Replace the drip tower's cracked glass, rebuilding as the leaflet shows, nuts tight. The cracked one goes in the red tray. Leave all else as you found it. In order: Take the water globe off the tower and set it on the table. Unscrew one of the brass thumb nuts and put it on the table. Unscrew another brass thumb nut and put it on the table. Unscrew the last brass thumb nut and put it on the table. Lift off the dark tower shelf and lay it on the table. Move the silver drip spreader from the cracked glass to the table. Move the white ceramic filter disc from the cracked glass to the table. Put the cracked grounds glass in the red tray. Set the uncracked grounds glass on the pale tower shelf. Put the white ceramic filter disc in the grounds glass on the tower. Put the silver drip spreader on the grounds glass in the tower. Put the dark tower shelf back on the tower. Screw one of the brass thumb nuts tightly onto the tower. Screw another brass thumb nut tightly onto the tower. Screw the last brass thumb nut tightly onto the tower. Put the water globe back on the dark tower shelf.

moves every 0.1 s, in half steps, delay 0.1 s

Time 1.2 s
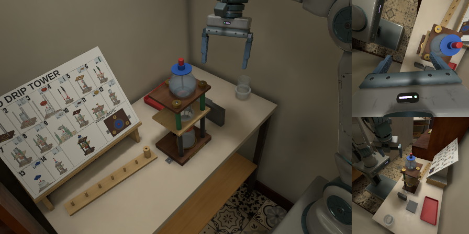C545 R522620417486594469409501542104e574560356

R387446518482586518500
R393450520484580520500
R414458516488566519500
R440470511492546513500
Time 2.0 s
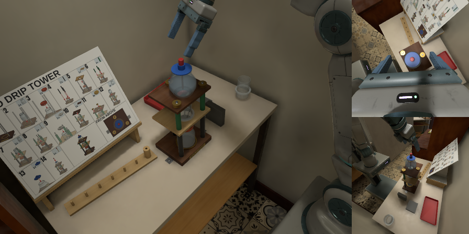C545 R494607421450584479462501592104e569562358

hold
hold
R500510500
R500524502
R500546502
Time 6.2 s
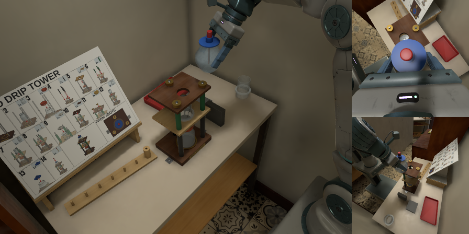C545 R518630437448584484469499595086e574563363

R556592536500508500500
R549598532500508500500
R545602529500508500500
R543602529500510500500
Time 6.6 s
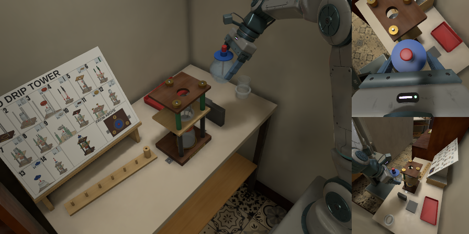C545 R529649444447584487475499597086e575566370

R543602529500510498500
R543602527500508498500
R543602527500508500500
R543602529500508500500
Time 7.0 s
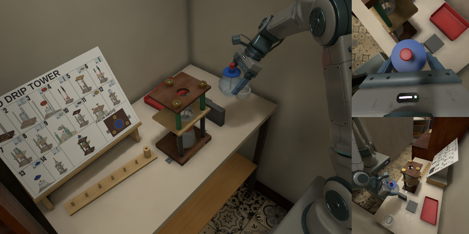C545 R538670450447584490481500598086e576572380

R543602527500508500500
R538600524502508500500
R526596517
R515586510500504500500
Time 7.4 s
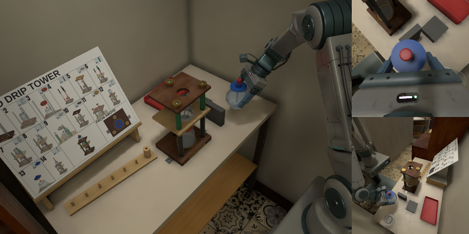C545 R546691455446584493486500599086e578582392

R506568505
R502548502
R500530500
R500518500
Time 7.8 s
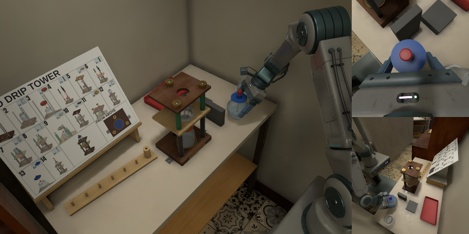C545 R547704456446584493487500599086e579590400

R500510498
hold
hold
R500502500
R500502500500500500519
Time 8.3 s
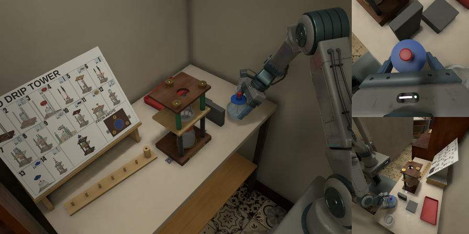C545 R547706456446584493487500599086e579591401

hold
hold
hold
hold
hold
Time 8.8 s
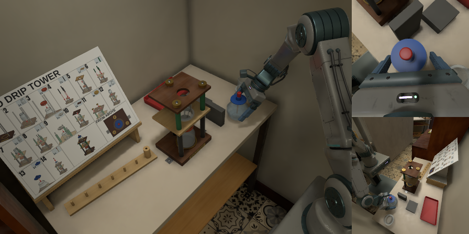C545 R547706456446584493487500599105e579591401

R500486500
R500468500
R500438500
R498416496
R488404485500504496500
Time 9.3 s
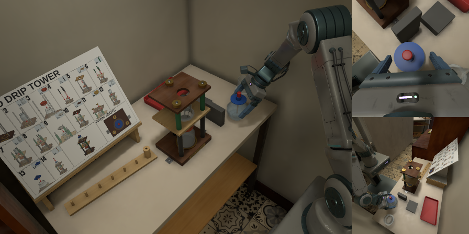C545 R548700456446584493487500599105e579588398

R476406467501510490500
R463412452500514486500
R456420443500516484460
R453424438500518482460
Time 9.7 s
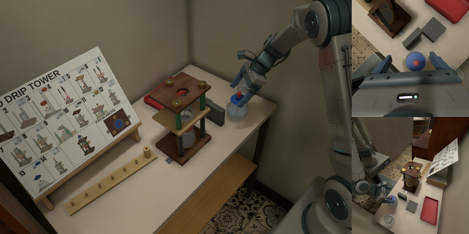C545 R543681451450587497493499600105e576574383

R453426436500520482460
R453424436498520482472
R455426437496520481500
R453424438496520481500
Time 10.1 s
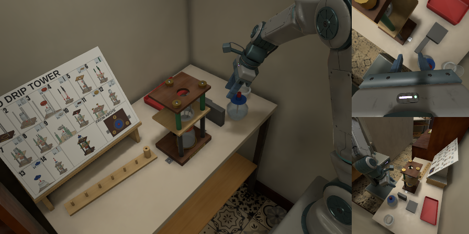C545 R534665438461592503507499600038e572563363

R453424436496520481500
R453424436496520481500
R451428436496520481500
R444434439494520481500
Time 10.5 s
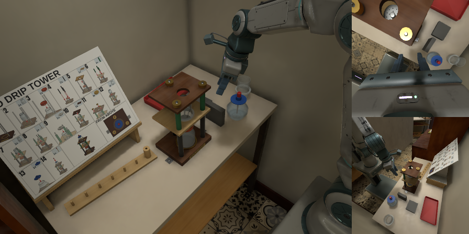C545 R524649425474596506521500598038e573558347

R434442440492522479500
R419460449492522479500
R408482456492522481500
R405504469492522483500
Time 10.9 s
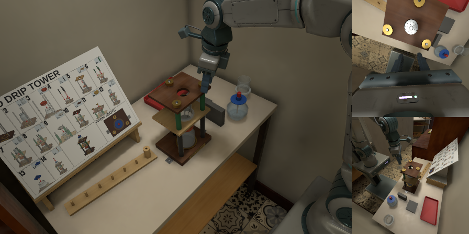C545 R511637413488599505535499594038e571557342

R410516478492518485500
R431518486495514489500
R457512491497508494500
R482504496
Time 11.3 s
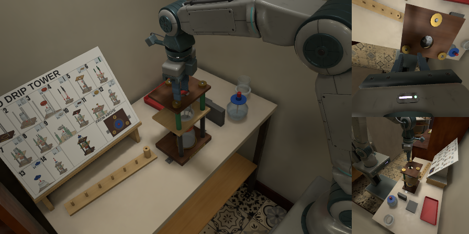C545 R493639407499600501546499589038e556562347

hold
hold
hold
hold
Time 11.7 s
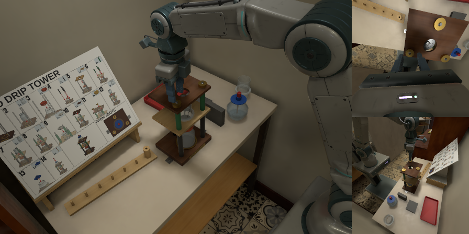C545 R490640407501600500548499588038e554564348

R500510500
R500520498
R500528498
R500530498500500502500
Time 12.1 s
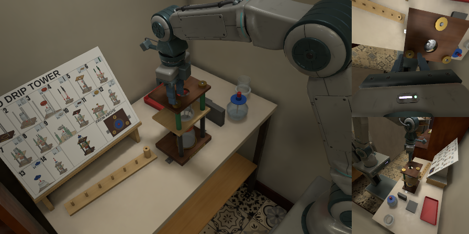C545 R490643407500600500548499588038e554564348

R500528498
R500522498
R500512500
hold
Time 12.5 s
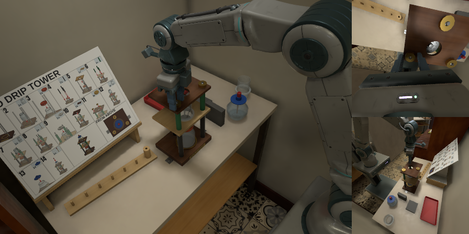C545 R490648406500600500548500588038e553564348

hold
hold
R500500500500500500462
hold
hold
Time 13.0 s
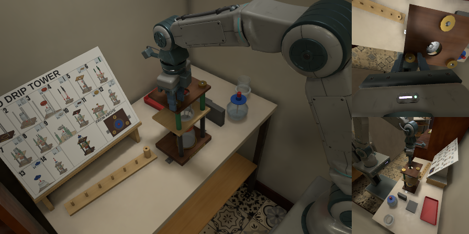C545 R490648406499600500548500588027e553564348

hold
R500500500500492500500
R500500500500456500500
R500498500500416500500
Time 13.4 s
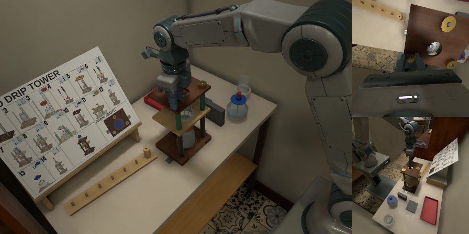C545 R490648406499600500546500589026e553564348

R500498500500394500500
R502498500500390500500
R502498502500390500500
R502498502500388500500
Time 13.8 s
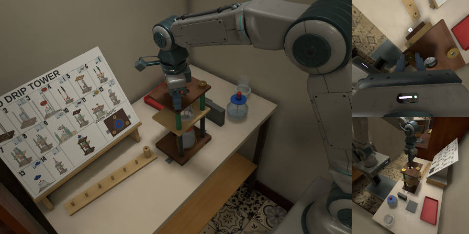C545 R490648406500600500473500596026e554564350

R502498502500388502500
R500498502500388502500
R500498502500390500500
R500498502500390500500e514500518
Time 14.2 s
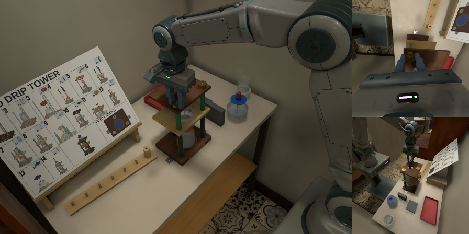C545 R490648406500600500413500548026e556564353

R500498502500388502500
R500498502500388502500
R500498502500388502500
R500498502502390502500
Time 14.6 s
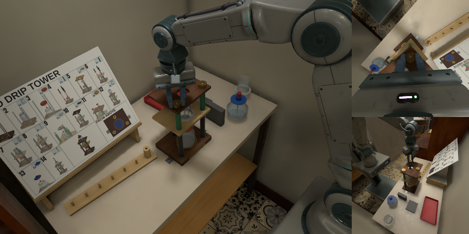C545 R490648406501600499402500482026e559564356

R500498502500390502500
R500498502500388502500
R500498502500388502500
R500498502500388502500
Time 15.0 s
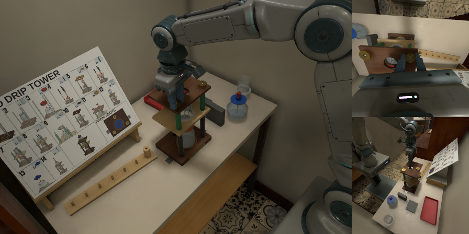C545 R490648406501600500443500418026e560564358

R500498502500390502500
R500498502500388502500
R500498502498388502500
R500498502498388502500
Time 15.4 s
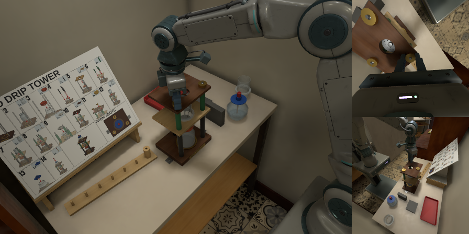C545 R490648406501600501527501404026e563565361

R500498502498390500500
R500498502498390500500e515506524
R500498502498388500500
R500498502498388500500
